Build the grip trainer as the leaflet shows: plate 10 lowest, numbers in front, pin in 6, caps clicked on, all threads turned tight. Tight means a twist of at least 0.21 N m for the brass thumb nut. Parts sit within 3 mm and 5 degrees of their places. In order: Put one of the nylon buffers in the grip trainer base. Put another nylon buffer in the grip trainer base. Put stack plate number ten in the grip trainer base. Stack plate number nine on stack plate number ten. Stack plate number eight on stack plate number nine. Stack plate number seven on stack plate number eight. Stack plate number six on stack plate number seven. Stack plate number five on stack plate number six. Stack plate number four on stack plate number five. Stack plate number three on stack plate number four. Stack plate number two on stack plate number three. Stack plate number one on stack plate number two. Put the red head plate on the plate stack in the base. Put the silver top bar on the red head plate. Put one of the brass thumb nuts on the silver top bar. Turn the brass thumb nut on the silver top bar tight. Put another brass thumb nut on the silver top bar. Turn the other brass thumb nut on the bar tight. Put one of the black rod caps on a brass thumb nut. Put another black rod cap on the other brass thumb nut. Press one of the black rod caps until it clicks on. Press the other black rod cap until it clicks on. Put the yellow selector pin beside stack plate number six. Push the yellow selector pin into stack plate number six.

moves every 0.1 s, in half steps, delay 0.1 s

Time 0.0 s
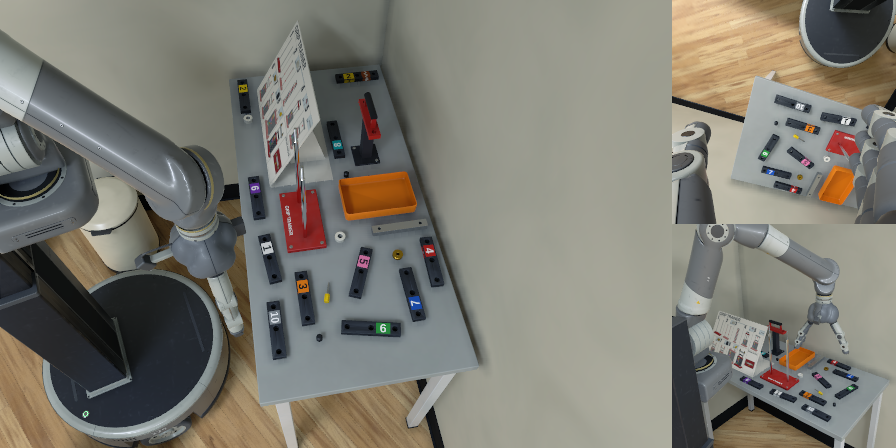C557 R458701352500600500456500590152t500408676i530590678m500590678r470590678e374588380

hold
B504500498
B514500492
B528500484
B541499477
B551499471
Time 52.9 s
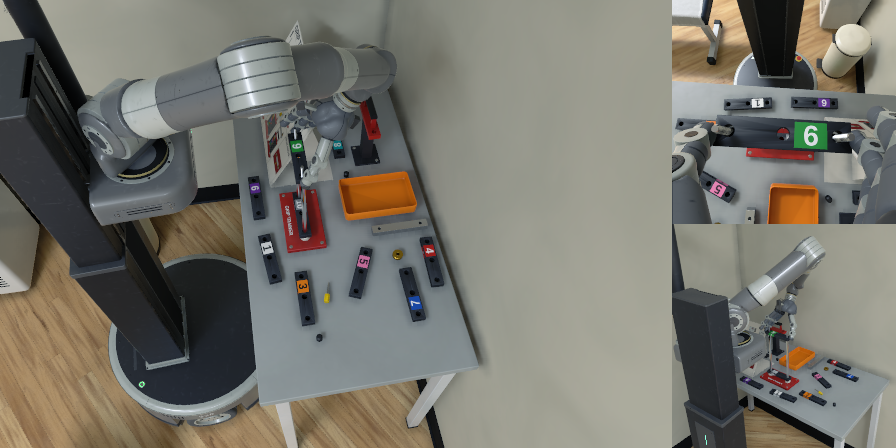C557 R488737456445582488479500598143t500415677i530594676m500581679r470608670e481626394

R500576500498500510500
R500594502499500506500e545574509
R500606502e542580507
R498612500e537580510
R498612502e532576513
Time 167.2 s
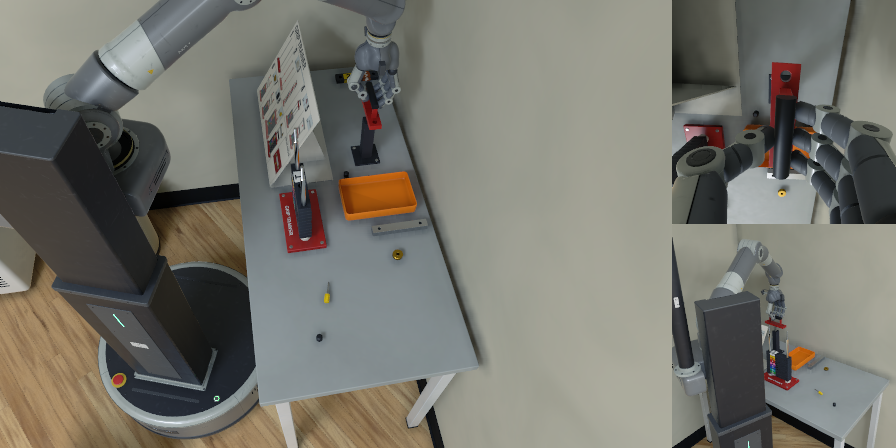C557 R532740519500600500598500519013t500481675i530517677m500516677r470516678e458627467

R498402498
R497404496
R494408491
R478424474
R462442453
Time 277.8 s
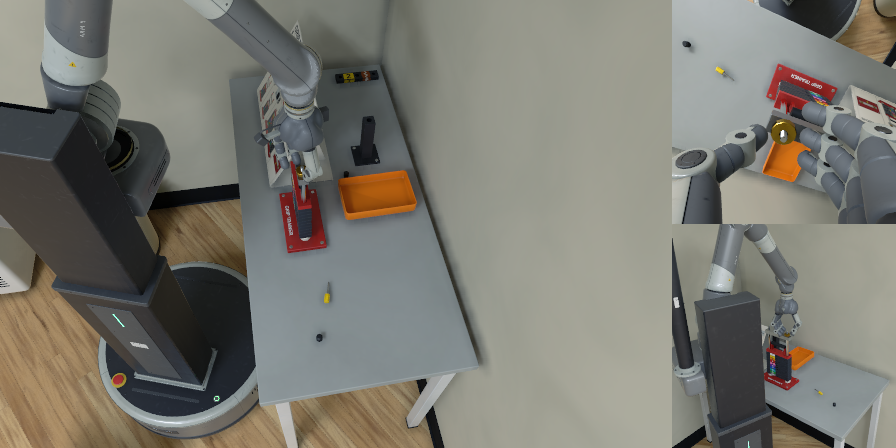C557 R489728440500600500434500575034t500470676i530527678m500528678r470528678e421588429

R500500500500404500500t500505500i500496501m500494500r500496501
R500502500500430500500
R500506500500458500500t500505500i500495500m500494500r500495500
R500504500500480500500t500501500i500499500m500499500r500499500
R500502500t500503499i500499499m500498499r500498499
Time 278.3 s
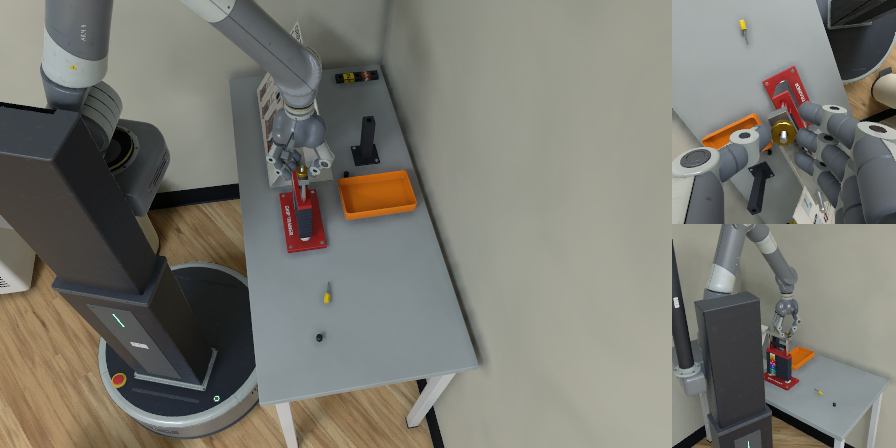C557 R489729440500600500404500527026t500474676i530523678m500523679r470523678e422588427

R500502500500500500500t500506498i500498499m500496499r500498499
Rt500507498i500497499r500497499
R500500500500510500500t500507498i500497499m500495498r500497499
R498500500500550500500m500494498r500497499
R498502500500588500500i500498499m500493498
R498502500500602500500
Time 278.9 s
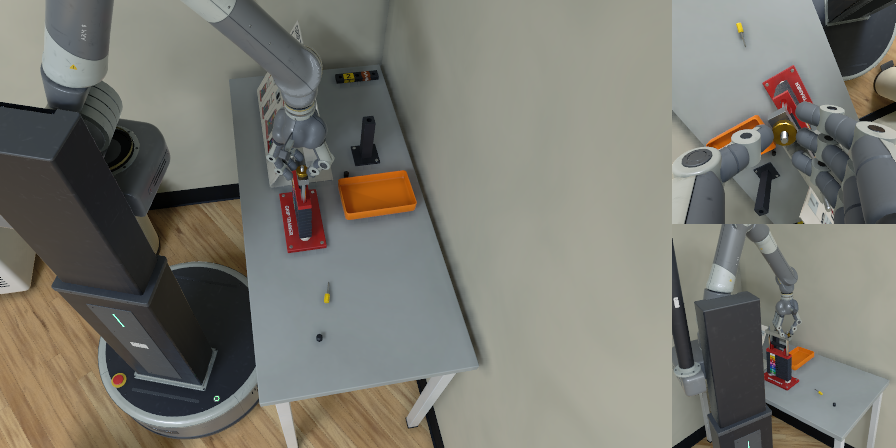C557 R489729440500600500414500551024t500476675i530520677m500523678r470520677e422588428

R498502500500604500500i500499500
R498502500500604500500t500504499i500500501m500495499
R498502500500606500500t500503500i500501501m500496499r500501501
R498504500500606502500
R498504500500604502500t500502499m500497499
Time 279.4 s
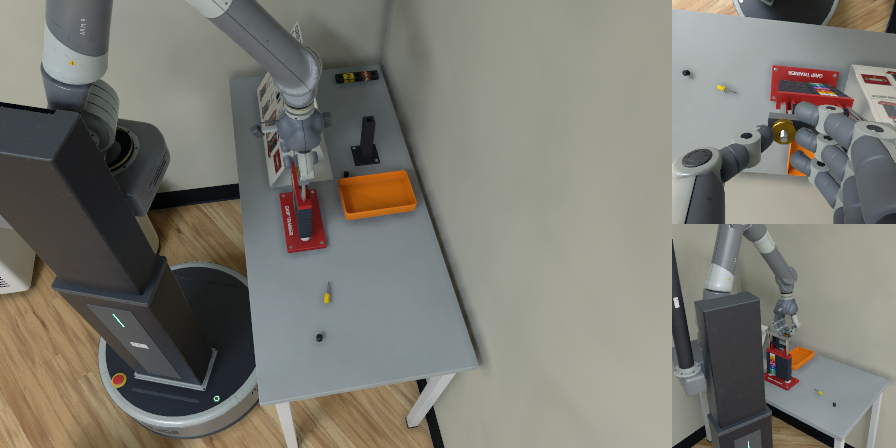C557 R489728440500600500496500600023t500477675i530520677m500523678r470520677e421588432

R498504500500604500500t500501500m500499500r500499500
R498502502500596500500t500499500m500501500r500500499
R500502502500556500500t500498500i500502500m500502500r500502499
R502502500500518500500
Ri500502500
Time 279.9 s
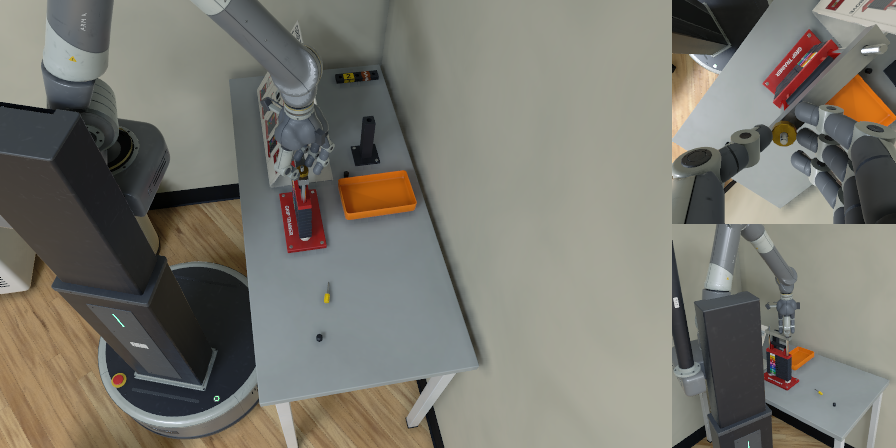C557 R489729440500600500565500576027t500474676i530521677m500525678r470521677e421588435

hold
R502500500t500500499
R509502492
R516506487
R512504489
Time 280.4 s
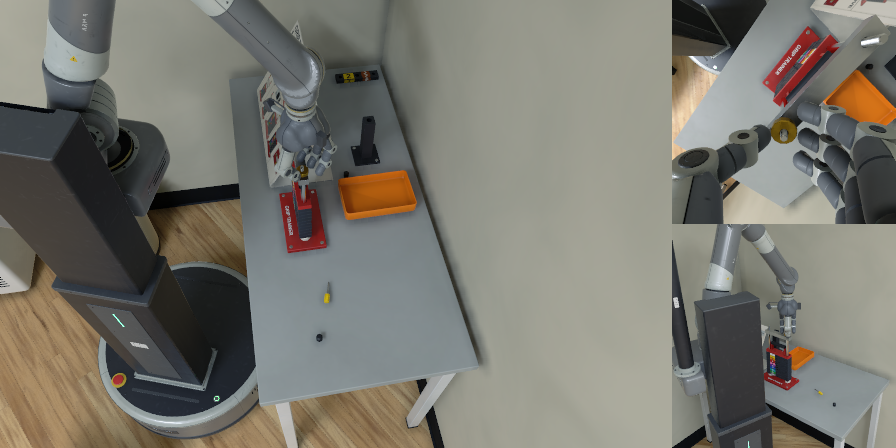C557 R491729439500600500565500576028t500474675i530522677m500525678r470522677e423589435

hold
Rt500499501i500502500r500502501
Rt500502501i500496501m500495500r500498501
Ri500496501
Rt500504501m500495500r500497501
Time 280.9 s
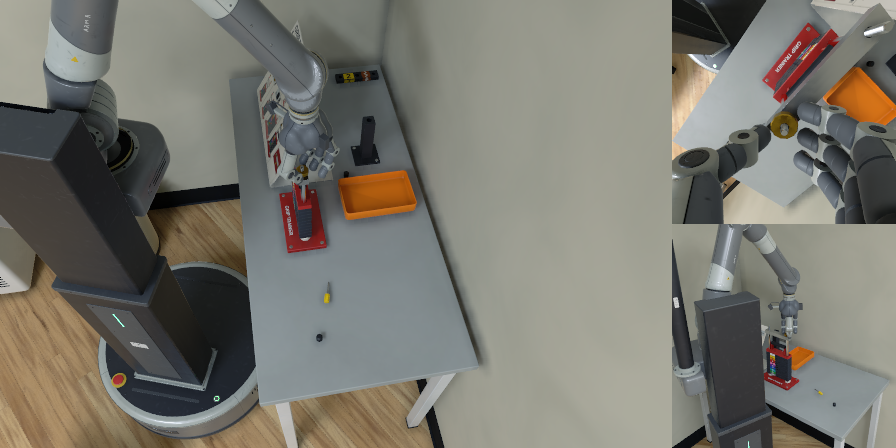C557 R491730438500600500566500576024t500475676i530520678m500522678r470522678e423589435

Rt500504501i500494500m500495500r500496501
Rt500505500i500494500m500499500r500496500
Rt500499500i500494500r500494500
Rt500499499i500498499r500494499
Ri500499499r500495500
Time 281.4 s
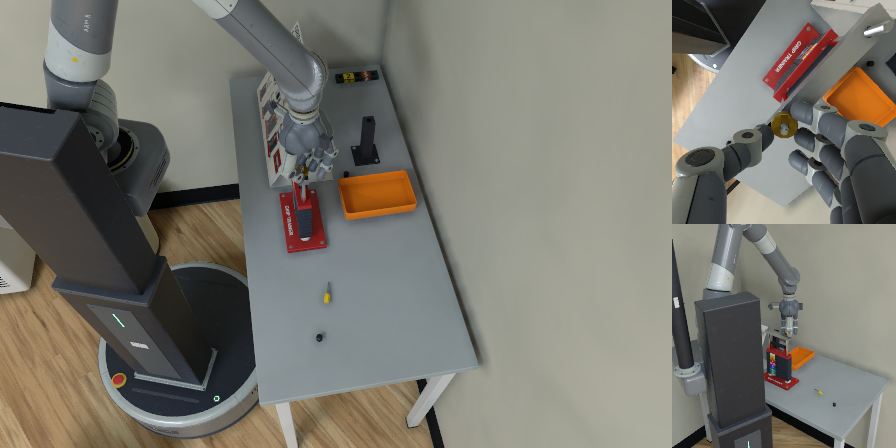C557 R491729438500600500566500576022t500476676i530515679m500521679r470515678e423589435

Rr500495500
Rr500495500
Rr500495500
Rt500501500m500498500r500500499
Rt500513495i500493497m500492497r500495497
Rt500524490i500487495m500486495r500490495
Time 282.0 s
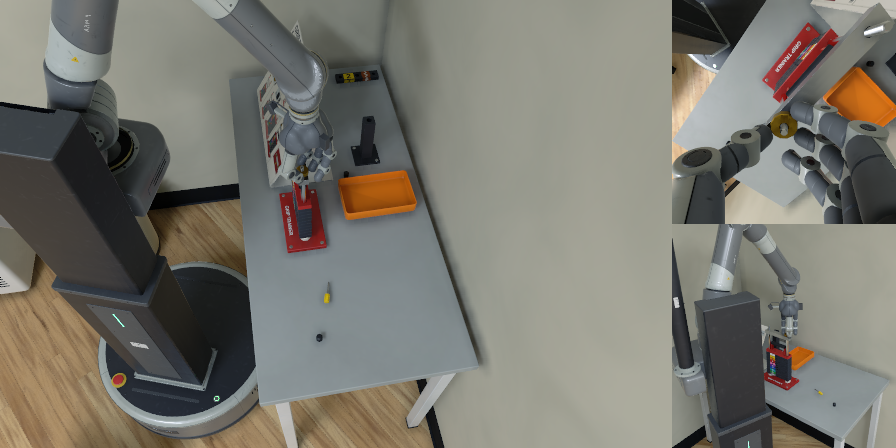C557 R491730438500600500566500576022t500476676i530515678m500521679r470509678e423589435

R500500498500504500500t500530486i500483493m500483493r500487494e500500492
R498498498500516500500t500527487m500483493
R498498500500530500500i500482493m500481493r500494497
R498500500500536500500
R498500500500538500500r500499500
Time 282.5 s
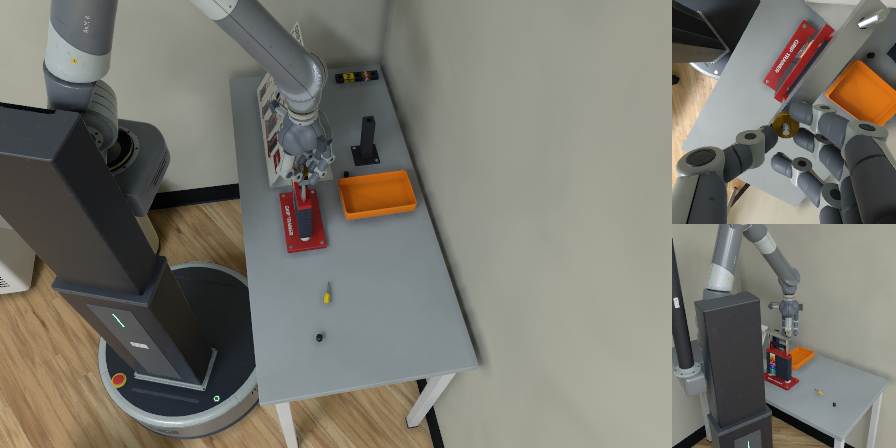C557 R491730437500600500577500564016t500481674i530514678m500520678r470496671e423589435

R498500500500538500500
R498500500500540500500
R500500500500540500500t500523489m500478491
R502502498500540500500t500522490i500485493m500476490
R501504496500540500500t500519492i500488495m500480493
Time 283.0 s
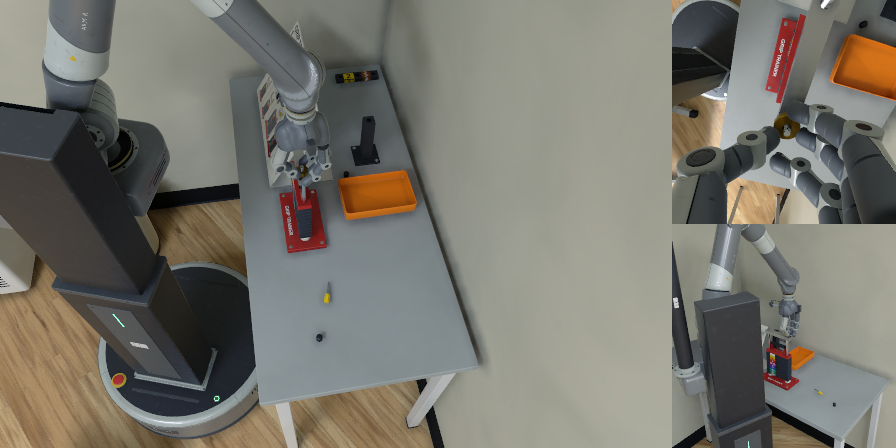C557 R490729438500600500594501535011t500487671i530508676m500521679r470495671e421589436

R499508496500540498500
R499508496502540498500t500518492i500491496m500481493
R499510496502540498500
R499510496500540500500
R499510496500538500500
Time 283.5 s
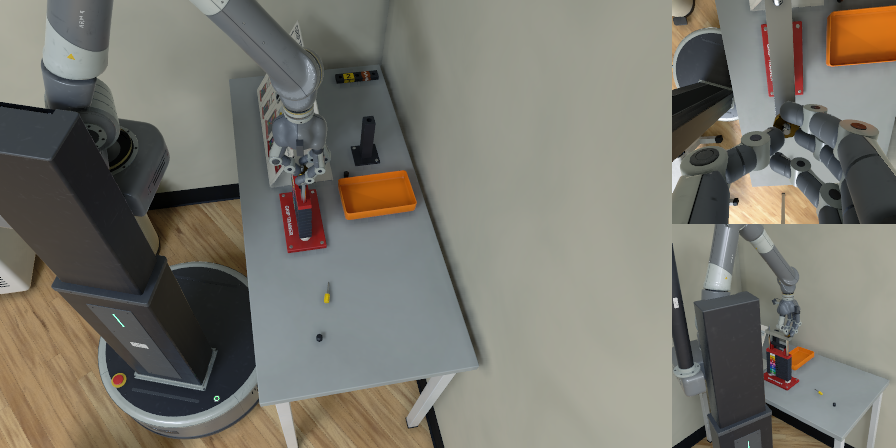C557 R488728438500600500600500501010t500489671i530504675m500522679r470495671e420588437

R501510496500524498500
hold
R505510495
hold
R505510495500508500500
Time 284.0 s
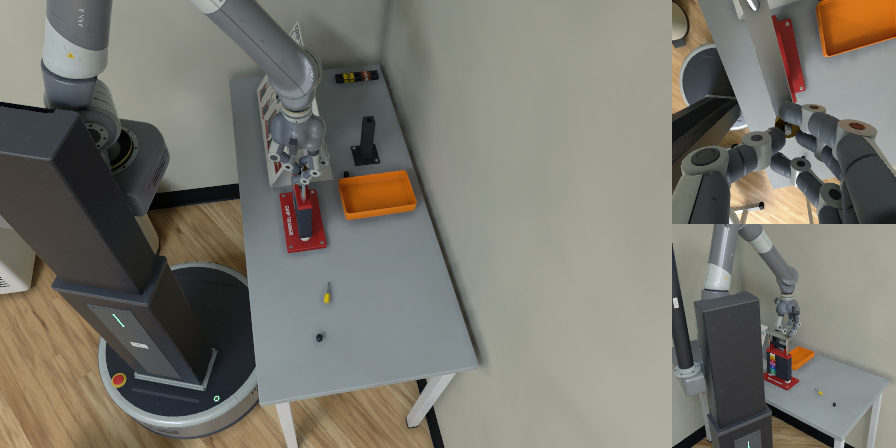C557 R488728438500600500599500488010t500489671i530503675m500523679r470495671e420588438

R503510495500518498500
R503510495500528498500
R501510496500534498500
R501510496500534498500
R501510494500532498500
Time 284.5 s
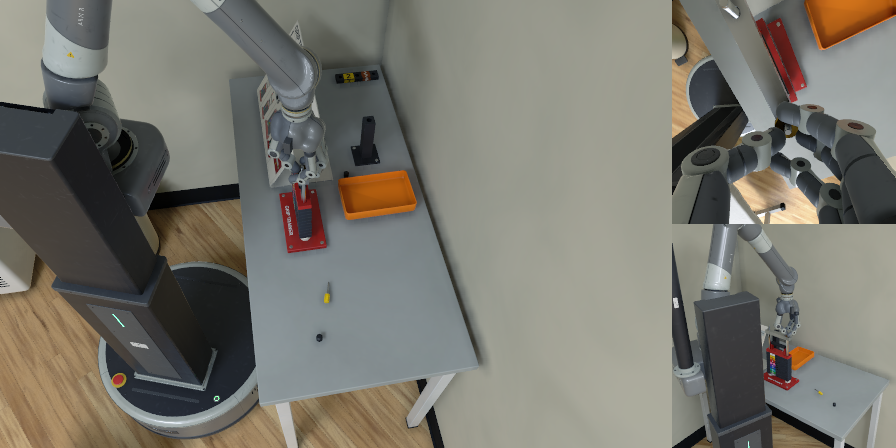C557 R487728438500600500595500468010t500490671i530500674m500523679r470495671e419588439

R501510494502530500500
R503510493502520500500
hold
hold
Ri500499498
Rt500507497i500507501m500485495r500508503
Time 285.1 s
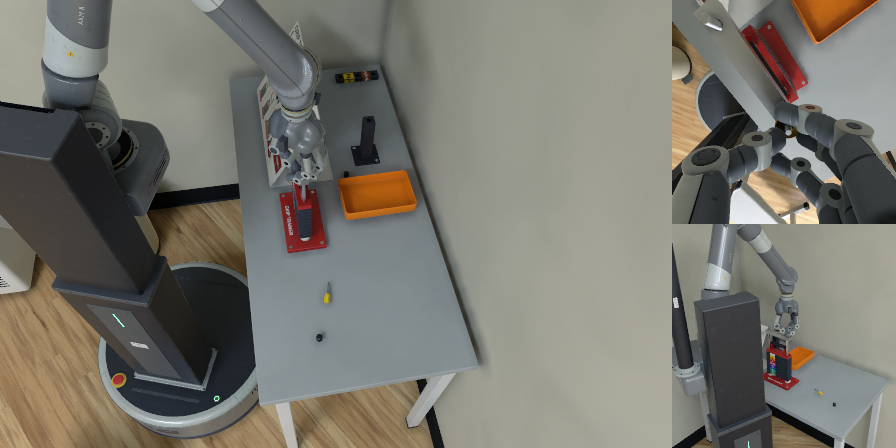C557 R487728438499600500590501457011t500490670i530499673m500524679r470495671e419588440

Rt500491503i500514503m500496498r500522506
Rt500482505i500522504m500502499r500527506
R501510494500504498500t500480506i500523506m500504500r500523504
Rt500479506i500526507m500505500r500515502
Rt500485504i500531509m500503500
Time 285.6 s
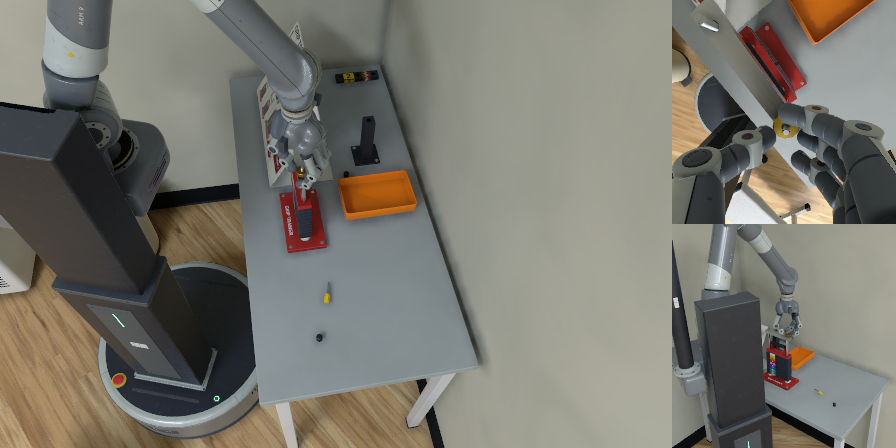C557 R487729438500600501589500455030t500473676i530505671m500526678r470524678e419588439

Rt500496501i500536509m500501500r500503500
R504506497t500502499i500528505
R507496513i500503500
R508492521t500503499i500492499
R507494513i500489499
